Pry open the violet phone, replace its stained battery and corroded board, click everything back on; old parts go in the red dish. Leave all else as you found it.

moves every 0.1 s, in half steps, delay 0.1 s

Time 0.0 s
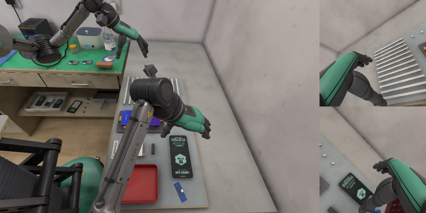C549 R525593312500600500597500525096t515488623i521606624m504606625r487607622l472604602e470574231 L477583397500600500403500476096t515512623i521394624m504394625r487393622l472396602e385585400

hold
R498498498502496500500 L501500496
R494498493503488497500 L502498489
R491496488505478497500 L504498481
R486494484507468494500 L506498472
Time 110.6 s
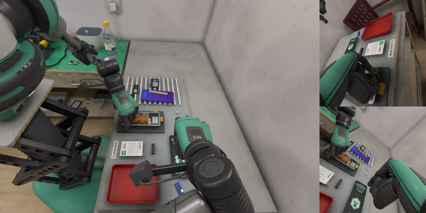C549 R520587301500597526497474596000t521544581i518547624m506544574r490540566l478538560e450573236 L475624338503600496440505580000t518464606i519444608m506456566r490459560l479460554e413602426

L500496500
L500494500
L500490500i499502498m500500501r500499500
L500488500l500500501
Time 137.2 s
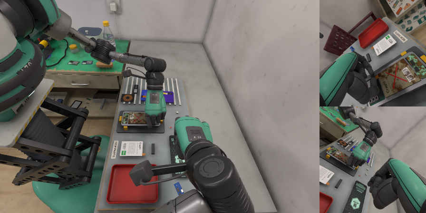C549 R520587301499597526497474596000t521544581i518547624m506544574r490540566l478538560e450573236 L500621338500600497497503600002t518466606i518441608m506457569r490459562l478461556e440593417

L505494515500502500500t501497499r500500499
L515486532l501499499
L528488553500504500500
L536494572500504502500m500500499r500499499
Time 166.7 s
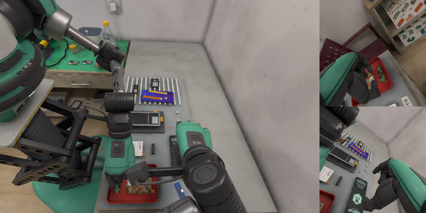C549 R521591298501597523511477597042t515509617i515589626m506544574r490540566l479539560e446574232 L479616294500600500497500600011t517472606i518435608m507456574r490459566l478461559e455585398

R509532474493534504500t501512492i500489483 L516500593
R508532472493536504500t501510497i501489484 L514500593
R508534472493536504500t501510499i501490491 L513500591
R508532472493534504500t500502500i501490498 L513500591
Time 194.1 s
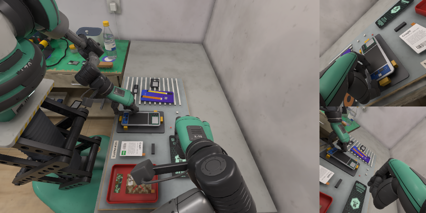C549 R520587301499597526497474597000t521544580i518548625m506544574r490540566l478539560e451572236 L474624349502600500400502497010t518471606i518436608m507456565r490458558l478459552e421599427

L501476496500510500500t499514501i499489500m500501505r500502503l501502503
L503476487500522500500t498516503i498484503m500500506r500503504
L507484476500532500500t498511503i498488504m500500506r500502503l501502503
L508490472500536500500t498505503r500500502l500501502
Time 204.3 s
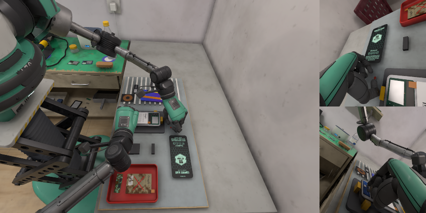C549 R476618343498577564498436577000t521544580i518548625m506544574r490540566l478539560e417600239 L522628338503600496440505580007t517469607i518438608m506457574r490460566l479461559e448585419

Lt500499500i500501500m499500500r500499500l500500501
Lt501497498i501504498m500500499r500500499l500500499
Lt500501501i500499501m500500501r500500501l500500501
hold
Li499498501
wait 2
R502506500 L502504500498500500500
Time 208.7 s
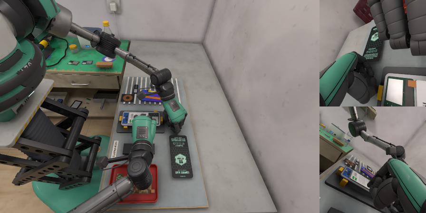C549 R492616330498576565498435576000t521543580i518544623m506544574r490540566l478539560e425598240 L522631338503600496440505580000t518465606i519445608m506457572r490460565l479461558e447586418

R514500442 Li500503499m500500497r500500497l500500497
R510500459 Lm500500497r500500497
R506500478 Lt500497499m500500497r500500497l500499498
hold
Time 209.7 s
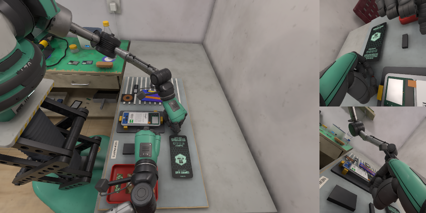C549 R495615319498576565498435576000t521543580i518544623m506544574r490540566l478539560e424594235 L522630338503600496440505580000t517465606i519444608m506456567r490459559l478459553e447586418

L500484500
L496470501
L486458501
L455452501
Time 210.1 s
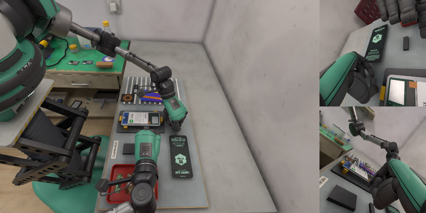C549 R495615319498576565498435576000t521543580i518544623m506544574r490540566l478539560e424594235 L522627338503600496440505580000t517465606i519445608m506456567r490459559l478459553e448585419

L424456500
L406474500e467500546
L400490499
R500500500 L398500499
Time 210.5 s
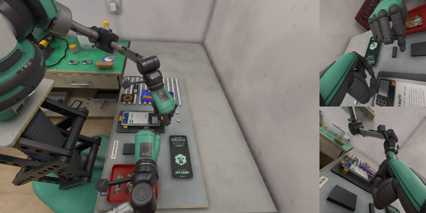C549 R495615319498576565498435576000t521543580i518544623m506544574r490540566l478539560e424595235 L508618338504600496440506580000t517465606i519445608m506456567r490459559l478459553e443584427

L398500499
L396502500
L400504499
L426512497
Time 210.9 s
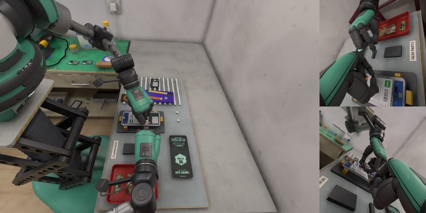C549 R495615319498576565498435576000t521543580i518544623m506544574r490540566l478539560e424595235 L486618338504600496440506580000t517465606i519445608m506456567r490459559l478459553e433585435

L457518499
L480514500
L494504499
hold
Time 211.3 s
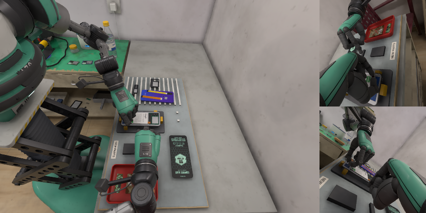C549 R495615319498576565498435576000t521543580i518544623m506544574r490540566l478539560e424595235 L474621338503600496440505580000t517465606i519445608m506456567r490459559l478459553e428587438

hold
L500504500500498500500
L500508500
L500510500
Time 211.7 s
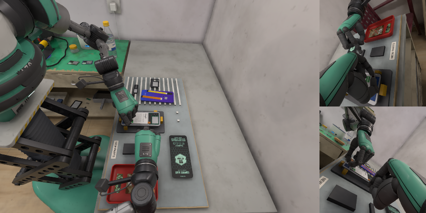C549 R495615319498576565498435576000t521543580i518544623m506544574r490540566l478539560e424595235 L474621338503600496440505580000t517465606i519445608m506456567r490459559l478459553e428587437

L502510500
L500508500
L500506500
hold
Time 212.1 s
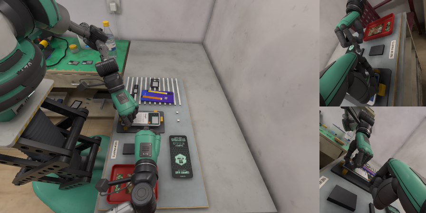C549 R495616319498576565498435576000t521543580i518544623m506544574r490540566l478539560e424595235 L475624338503600496439505579000t517465606i519445608m506456567r490459559l478459553e427587437

hold
hold
Lt500498499i500501499
Lt500499500i500500501
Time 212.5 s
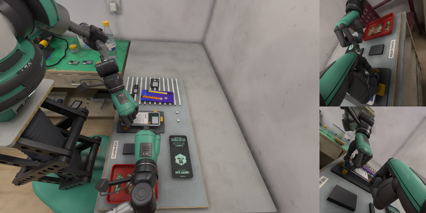C549 R495615319498576565498435576000t521543580i518544623m506544574r490540566l478539560e424595235 L475624338503600496439505579000t517465607i519445608m506456567r490459559l478459553e427587437

Lt500501500i500499500
Lt500502500i500498500
Lt500503500i500497500
Li499497500
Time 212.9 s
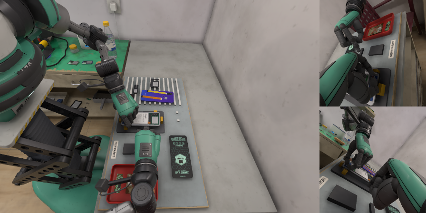C549 R495616319498576565498435576000t521543580i518544623m506544574r490540566l478539560e424595235 L475624338503600496439505579002t517467606i519443608m506456567r490459559l478459553e427587437

Lt501500500i499497500m500500502r500500502l500501502
Lt500499500r500502503l501502503
Lm500500502r500502503
Lm500500502r500501503l501501503
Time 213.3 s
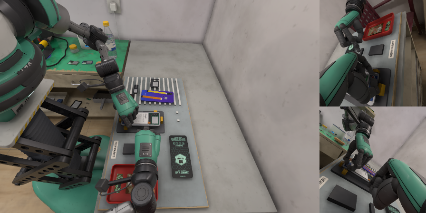C549 R495615319498576565498435576000t521543580i518544623m506544574r490540566l478539560e424595235 L475624338503600496439505579004t518467607i518440608m506456568r490460562l479461556e427587437

Lm500500502l500500502
Lm500500502r500500502l500500502
Lm500500502r500500502
L498496500m500500502l500500502
L498490500m500500502r500499501
L500490500m500500502
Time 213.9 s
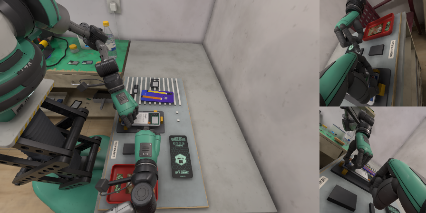C549 R495616319498576565498435576000t521543580i518544623m506544574r490540566l478539560e424595235 L474623338503600496439505579004t517467607i518440608m506456572r490461566l479461559e427587437

Lm500500502
L500498500
hold
Lm500500501
L500500502t500495500i501506500
L501500504
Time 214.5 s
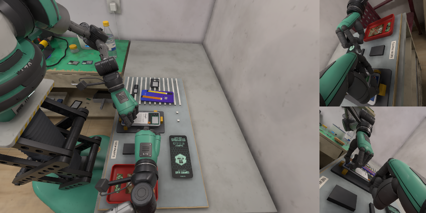C549 R495616319498576565498435576000t521543580i518544623m506544574r490540566l478539560e424595235 L474623338503600496439505579003t517466606i518440608m506456574r490460566l479461560e427587437

L503500503i501506500
Li500505499
L500500502t500499500i500504499
L498504502t500499500
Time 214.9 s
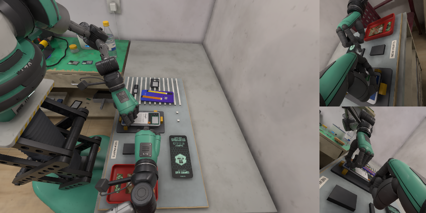C549 R495616319498576565498435576000t521543580i518544623m506544574r490540566l478539560e424595235 L475623338503600496439505579000t517462607i519447608m506456574r490460566l479461560e427587438

L498506500t500496500
L500506500t500495500
L500508500t501497498i501504498m500500499l500500499
L500516500t501491494i502510494m500500497r500500498l500500498
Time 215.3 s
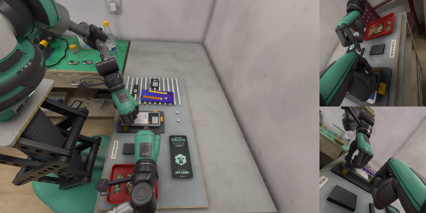C549 R495615319498576565498435576000t521543580i518544623m506544574r490540566l478539560e424595235 L475624339503600495440506579000t517459607i519448608m506456574r490460566l479461560e426587438

L500524500500500500500t502486490i503514490r500500497l501500497
L498528500i503514491m500500497
L498530500m500500497r500500497l501499497
Lm500500497r500500497
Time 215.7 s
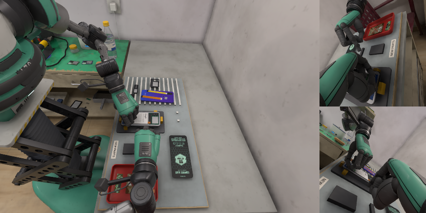C549 R494615319498576565497435576000t521543580i518544623m506544574r490540566l478539560e424595235 L475624338504600494440507579000t517460604i520450606m507456571r491460563l479461557e426587438

Li503513493m500500497l500500498
Lm500500497r500500497l500500498
L498522500m500500497l500500498
L498512500m500500497r499499497l500499498
L498504500m500500497l500499498
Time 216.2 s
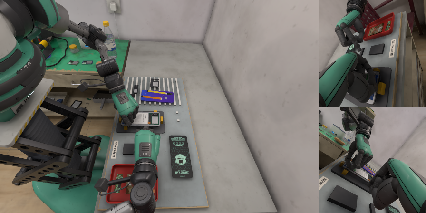C549 R494616319498576565498435576000t521543580i518544623m506544574r490540566l478539560e424595235 L475624338504600495440507580000t517460604i520450606m507456566r491460559l479460553e426587438

L500496500
L500494500m500499498r500499499l500499499
L500494500t503485491
Lt503484491i503513491r500499499l500499499
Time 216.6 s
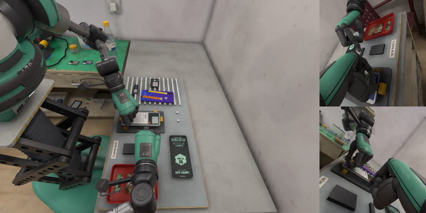C549 R495616319498576565498435576000t521543580i518544623m506544574r490540566l478539560e424595235 L475624338503600495440505579000t517460606i519450607m507455563r490459557l478459552e427587438

Lr500499499
Lr500498499
L503494503500504500500t503487492i503511492m500500501r500499500l500500501
L510482510500508500500t502496496i501501496m500500502r500501504l501502502
L528478525500516500500t501507500i499490500m500501506r500502509l501503505
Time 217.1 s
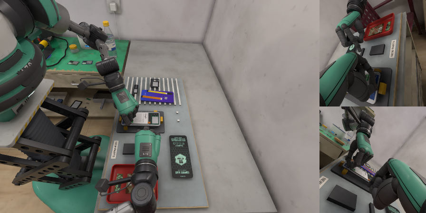C549 R495615319498576565498435576000t521543580i518544623m506544574r490540566l478539560e424595235 L475623339503600495440506580000t517459606i519450608m507455563r490457556l478458551e427586438

L546486541500526500500t500512501i498485501m499501510r500501506l501502507
L559494555502532500500r500501503
L564498558502534500500m500500502r500500502
L563498556500536500500t500502500m500500502l500500502
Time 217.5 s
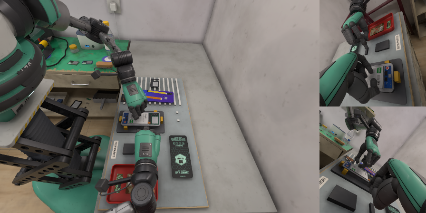C549 R495615319498576565498435576000t521543580i518544623m506544574r490540566l478539560e424595235 L484620347502600496455505589008t517469607i518437608m506456572r490459563l479461558e429579442

L561500556500536500500r500500502
L561500556500534500500i500501500
L561500555502534500500
L561500555502536500500r500500501
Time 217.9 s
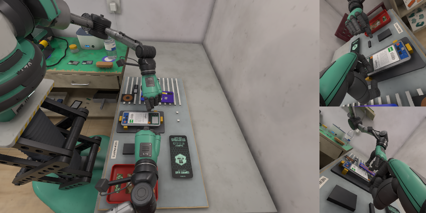C549 R495615319498576565498435576000t521543580i518544623m506544574r490540566l478539560e424595235 L499620360501600495483505598010t517471607i517435608m506457574r490459565l479461560e436575441

L561502555502536500500
L559504555502534500500
L559508555502534500500
L549516547502530500500
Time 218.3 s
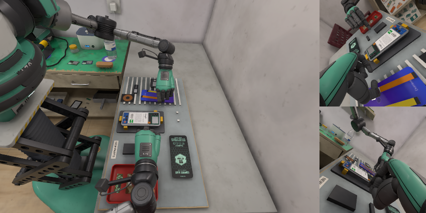C549 R495615319498576565498435576000t521543580i518544623m506544574r490540566l478539560e424595235 L510620371500600496506504600010t517471607i518435608m506457574r490459566l479461560e442575436

L531524528500522500500
L513522514502512500500
L503512503
hold
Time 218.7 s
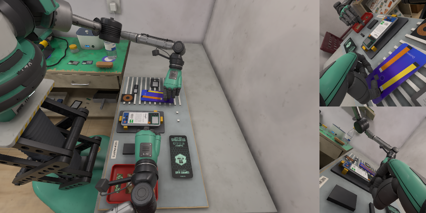C549 R495616319498576565498435576000t521543580i518544623m506544574r490540566l478539560e424595235 L518624378499600496523504597010t517471607i518435608m506457574r490459566l479461560e449574429

hold
hold
L498504500500492500500
L498508498500486500500
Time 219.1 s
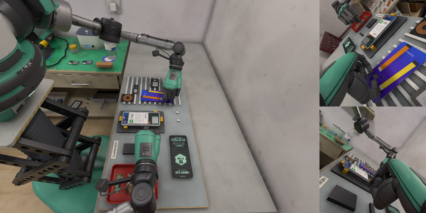C549 R495616319498576565498435576000t521543580i518544623m506544574r490540566l478539560e424595235 L518624378499600496522504597010t517471607i518435608m506457574r490459566l479461560e449574429

L498508498500490500500
L498508500
L500508500
L500508500
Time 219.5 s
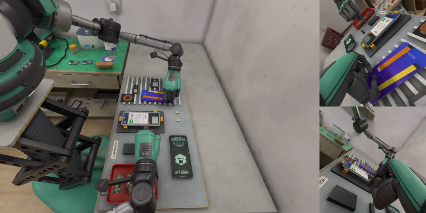C549 R495615319498576565498435576000t521543580i518544623m506544574r490540566l478539560e424595235 L518626377499600497516504599010t517471607i518435608m506457574r490459566l479461560e448575430

hold
Lt500499500
hold
hold
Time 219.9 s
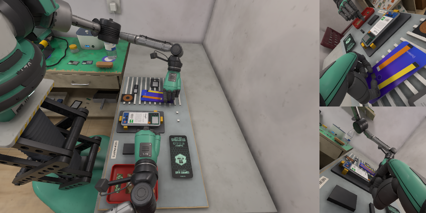C549 R495615319498576565498435576000t521543580i518544623m506544574r490540566l478539560e424595235 L518627377500600497516503599010t517471606i518435608m506457574r490459566l479461560e448575430

Lt500496501i500506500
Li501506500
Lt500496500
hold
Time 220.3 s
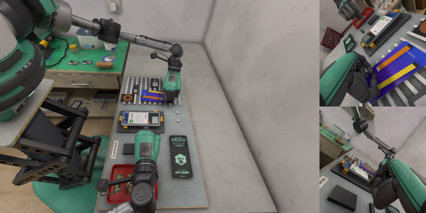C549 R495615319498576565498435576000t521543580i518544623m506544574r490540566l478539560e424595235 L518627377500600497516503599005t517468607i518439608m506457574r490459566l479461560e448575430

L500502500
Lt500501499i500503498r500500499l500500499
Lt501499498i501505497m500500497r500500497l500500497
Lt501498498l501500497
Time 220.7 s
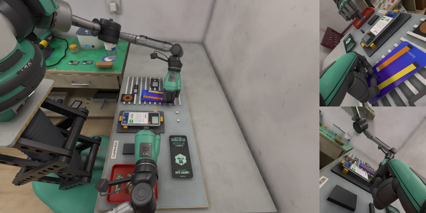C549 R495615319498576565498435576000t521543580i518544623m506544574r490540566l478539560e424595235 L518627377500600496516504599003t517467606i518441608m506457574r490459566l479461560e448575430

Lt501496499i501505499m500500497r500500497
Lt500497499m500500497r500500497l501499497
Li500505498m500500497
Lt500497498m500500497r500500497
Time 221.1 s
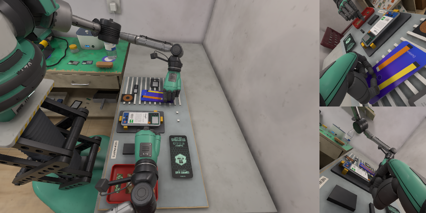C549 R495615319498576565498435576000t521543580i518544623m506544574r490540566l478539560e424595235 L518627377500600496516504599003t518467606i519441608m506456570r490459562l479460555e448575430

Lm500500497r500500497l500500498
L500500500
L500498500m500500497r500499497l500500498
L500494500
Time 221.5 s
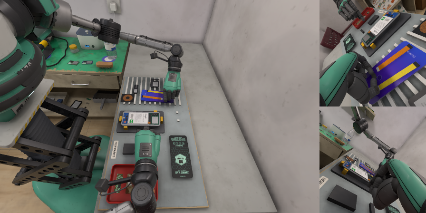C549 R495616319498576565498435576000t521543580i518544623m506544574r490540566l478539560e424595235 L518627377499600496516504599003t518467606i518441608m506456566r491460559l479460553e448575430

L500488500
L496478493500498500500m500499498r499499499l500499499e500488508
L492468481500496500500
L481466457500494500500
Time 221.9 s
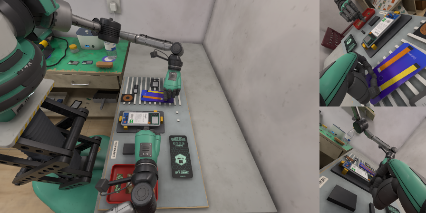C549 R495615319498576565498435576000t521543580i518544623m506544574r490540566l478539560e424595235 L517624377499600497516504599003t518467606i518441608m506456564r490458557l479460552e448574431

L468474427500492500500
L460486406500492500500
L456494399498492500500
L456498399498490500500
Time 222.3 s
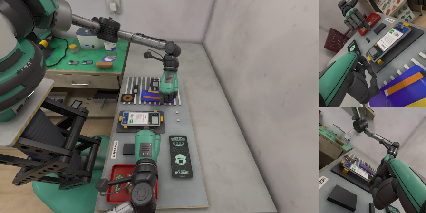C549 R495616319498576565498435576000t521543580i518544623m506544574r490540566l478539560e424594235 L511619363500600497511503599004t518467606i518441608m506455563r490458556l478459551e447575431

L456500399500490500500e508512480
L461506414500492500500
L473512440498494500500
L485514468
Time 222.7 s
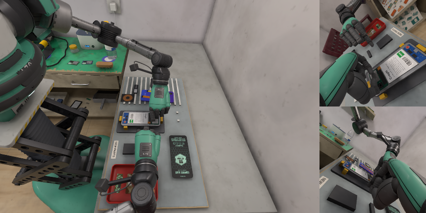C549 R495616319498576565498435576000t521543580i518544623m506544574r490540566l478539560e424595235 L502619342500600497504503600004t518467606i518441608m506455563r490458556l478459551e448578427

L496508489
L500502498500500498500
hold
hold
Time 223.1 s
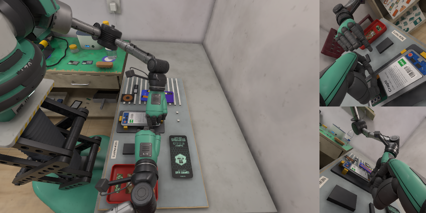C549 R495615319498576565498435576000t521543580i518544623m506544574r490540566l478539560e424595235 L500622338500600496502504600004t518467606i518441608m506455563r490458556l478459551e448579425

L498504502500504500500
L497508503500510500500
L496508501
L498508500
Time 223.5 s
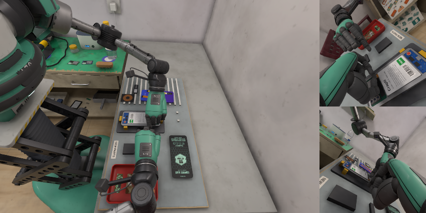C549 R495615319498576565498435576000t521543580i518544623m506544574r490540566l478539560e424595235 L500622338500600496506503600004t518467606i518441608m506455563r490458556l478459551e448580425

hold
Lt499497499i501506498r500499499l500499500
Lt499498499i501504498m500500501r500499501
Lm500500503r500500502l500500502
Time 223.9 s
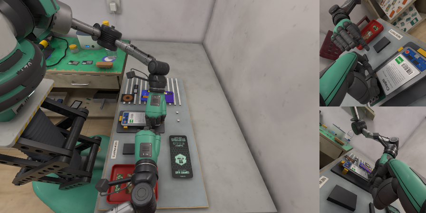C549 R495616319498576565498435576000t521543580i518544623m506544574r490540566l478539560e424595235 L500623338500600496507504600004t518467606i518441608m506455563r490458556l478459551e448580425

Lt500499499i501503499
Li500501500m500500499r500500499l500501500
Lt500501500i499500500l500500499
Lt500502500i499499500
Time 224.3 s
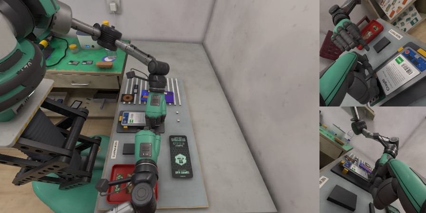C549 R495616319498576565498435576000t521543580i518544623m506544574r490540566l478539560e424595235 L500623338500600496507503600004t517467606i519441609m506455565r490458558l478459553e448580425

Lt501503500i500498499
Lt501501500i500498500
Li499497500m500500502r500501501l501500501
Lt500499500i500498500m500501506r500501502l500500503
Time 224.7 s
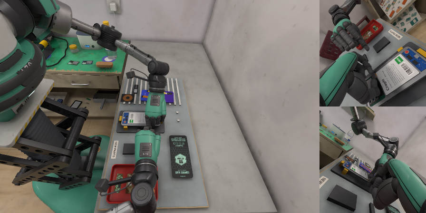C549 R495616319498576565498435576000t521543580i518544623m506544574r490540566l478539560e424595235 L500624338500600497507503600007t518469606i518440608m506455563r490458557l478459552e448580425

Lm500502507r500502506l501502505
Lm500501507r500500505l500501503
Lm500500505r500501503l500500503
L500496502t500501500m500499504r500500502l500500502
